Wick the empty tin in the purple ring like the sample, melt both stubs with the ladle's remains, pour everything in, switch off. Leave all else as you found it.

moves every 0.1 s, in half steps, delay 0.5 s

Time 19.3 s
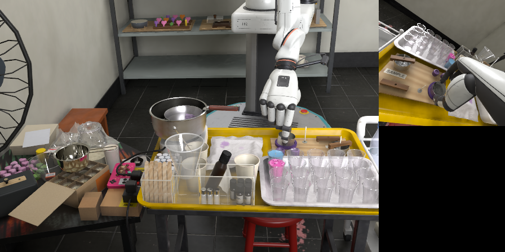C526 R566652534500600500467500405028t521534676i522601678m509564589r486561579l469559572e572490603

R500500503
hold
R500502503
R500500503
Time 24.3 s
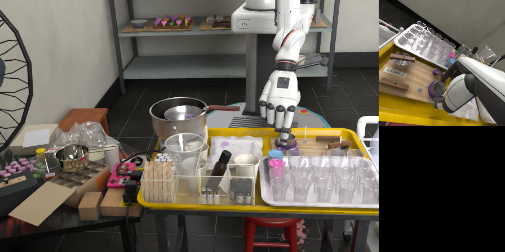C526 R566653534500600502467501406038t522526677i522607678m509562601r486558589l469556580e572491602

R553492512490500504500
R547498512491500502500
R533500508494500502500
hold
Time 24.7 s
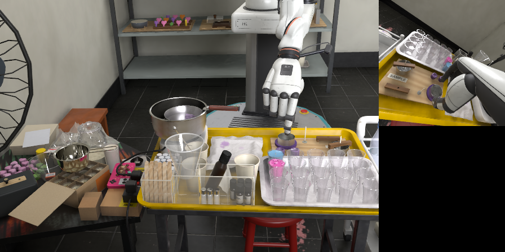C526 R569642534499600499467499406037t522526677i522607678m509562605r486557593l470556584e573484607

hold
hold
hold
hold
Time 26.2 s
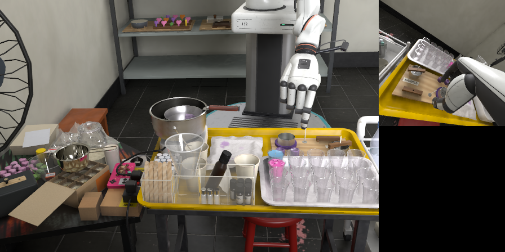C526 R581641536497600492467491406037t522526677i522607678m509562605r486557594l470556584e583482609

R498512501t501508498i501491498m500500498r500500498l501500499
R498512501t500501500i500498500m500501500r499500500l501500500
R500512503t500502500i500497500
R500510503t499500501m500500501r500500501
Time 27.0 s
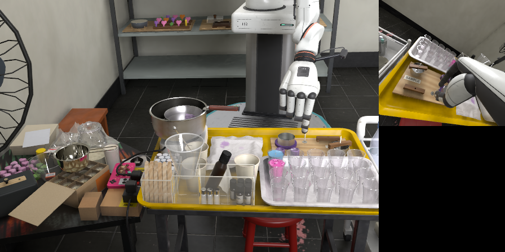C526 R581647536497600492467491406006t522546676i522586678m509562604r486557593l470556584e583487606

Rt501509497i501493497m500500495r500500496l501501496
Rt501508498i501493498m500500495r500500496l501501496
Rt500501500i500499500m500500495r500500496l501501496
Rt499494503i499508504m500499506r500500505l500499505
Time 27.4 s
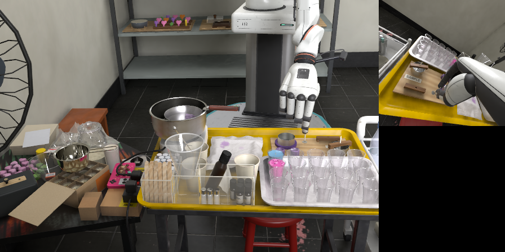C526 R581648536497600491467491406000t522556674i524575675m509562603r486557592l470556583e584489605

Rt499496503i499506504
Rt499498502i499504502m500500506
Rt500493501i499506500
hold
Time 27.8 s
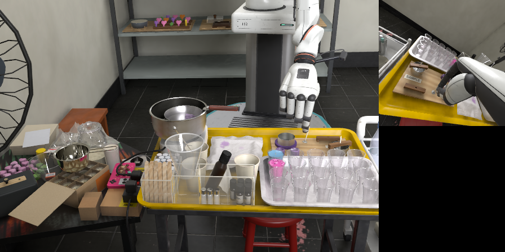C526 R581648536497600491467491406000t522558673i524574674m509562599r486557588l470556579e584489605

hold
hold
hold
hold
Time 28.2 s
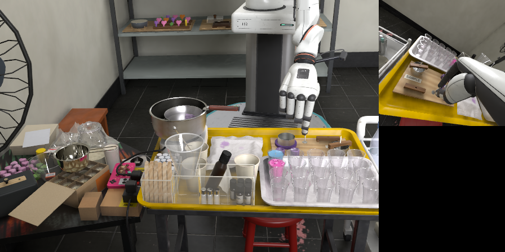C526 R581648536497600491467491406000t521554676i523580678m509562605r486557594l470555584e584489605

hold
hold
R501498502
R503498500
R503498500
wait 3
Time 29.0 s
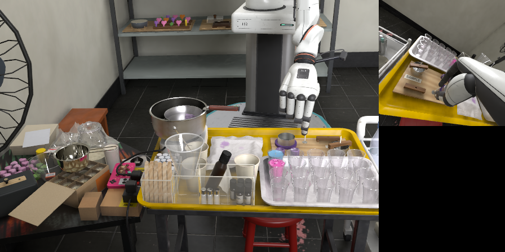C526 R581648536497600491467491406005t522547677i522585678m509562606r486557594l470555585e584489605

R497496500t500504500i500498501
R494496500t500506500i500497501
R494496500i500496500
Rt500505500i501493500
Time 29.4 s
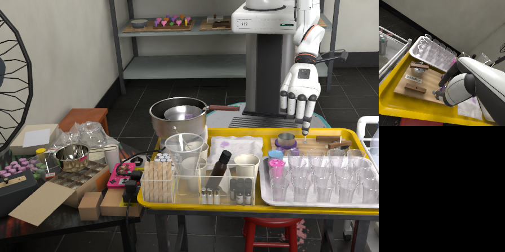C526 R581649536497600491467491406005t522547677i522585678m509562606r486557594l470555585e584489605

R498498501t500504500i501494500
Rt500504500i501494500
Rt500504500i501495500
Rt500501499i500497499
Rt500503498i501495498m500500497r500501497l501500498
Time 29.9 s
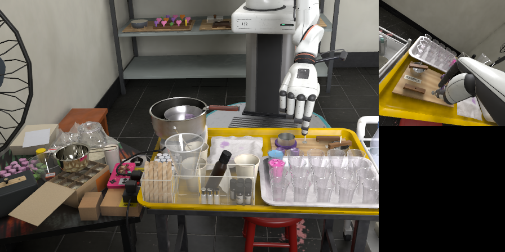C526 R581648535497600491467491406000t522553677i522582678m509562605r486557594l470555585e583488605

Ri500496498m500499495r500500496l501501496
Rt500506499i500495499r500500496
Rm500500495r500500496l500501497
Ri501495499r500501497l500501497
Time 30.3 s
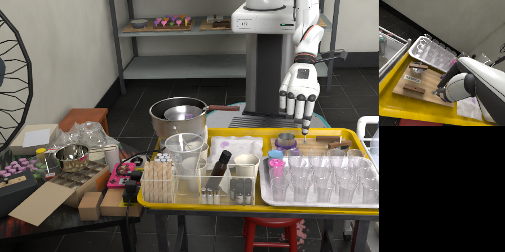C526 R581648535497600491467491406000t522556677i523577679m509562605r486557594l470555585e583489605

hold
hold
hold
R498486501m500500499r500501499
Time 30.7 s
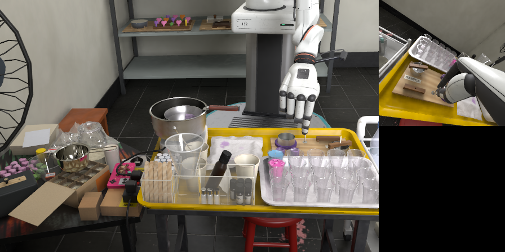C526 R581648535497600491467491406000t521556676i523576679m509561601r486557590l470556581e583489605

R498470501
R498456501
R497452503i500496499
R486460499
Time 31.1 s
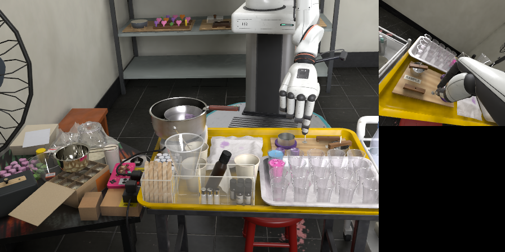C526 R581648535497600491467491406000t521556677i523575679m509562598r486558587l470557578e583488605

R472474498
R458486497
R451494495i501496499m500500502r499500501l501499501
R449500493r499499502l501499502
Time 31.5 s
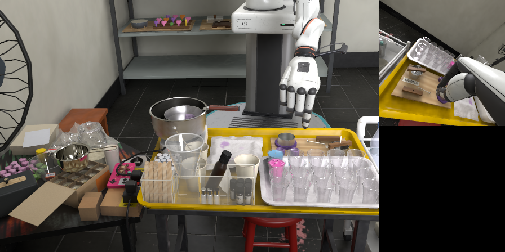C526 R581642535497600491467491406000t521558677i524574679m509562597r486559586l470557578e583484608

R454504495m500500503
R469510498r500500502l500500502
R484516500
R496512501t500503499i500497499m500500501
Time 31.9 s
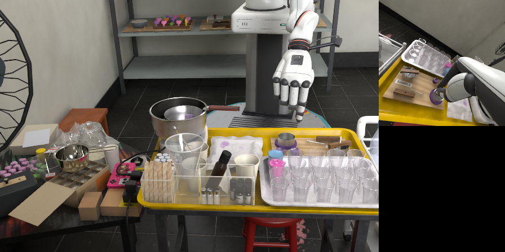C526 R574637534497600491467491406000t521557677i523574679m509562597r486559586l470557578e579480611

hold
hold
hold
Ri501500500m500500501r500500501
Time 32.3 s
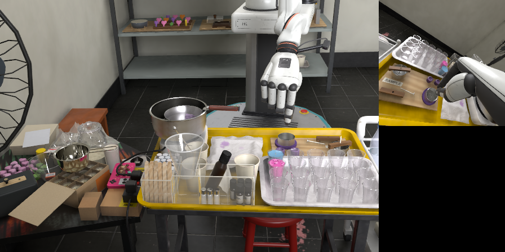C526 R566639533498600492467491406000t521557677i524574679m509562600r486558589l470556581e573481610

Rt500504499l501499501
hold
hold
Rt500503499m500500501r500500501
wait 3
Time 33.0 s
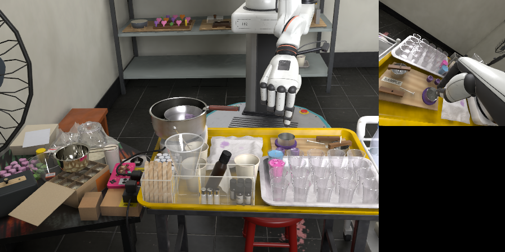C526 R566640533497600491467491406000t521555677i525573678m509562602r486558591l470556582e573482608

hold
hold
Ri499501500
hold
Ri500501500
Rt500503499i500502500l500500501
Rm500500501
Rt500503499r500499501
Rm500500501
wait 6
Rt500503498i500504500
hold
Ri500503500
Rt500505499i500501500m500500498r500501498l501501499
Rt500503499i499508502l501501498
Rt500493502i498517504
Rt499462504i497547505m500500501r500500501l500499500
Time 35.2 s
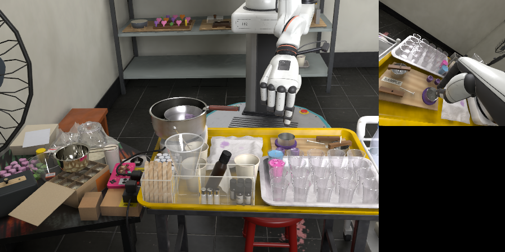C526 R566640533497600491467491406000t521554677i524572678m509562604r486557592l469555583e573482608

Rt501446503i498564500m500500503r500499502l500499502
Rt501445498i499560494m500500504r500500503
Rt501463495r500500503l500500502
Rt500478495m500500501
Rt500490497
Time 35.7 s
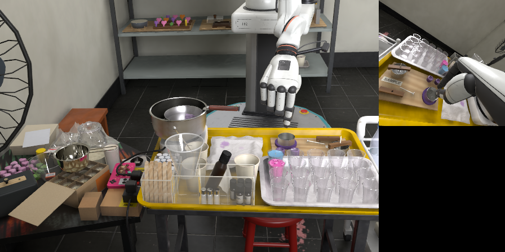C526 R566640533497600491467491406000t521551677i523581680m509562602r486558590l470556581e573482608

hold
R500498503500496500500t500508501i500496501
R501496502501484502500t500514502i500490502
R506496500503474500500t500516501i500488501
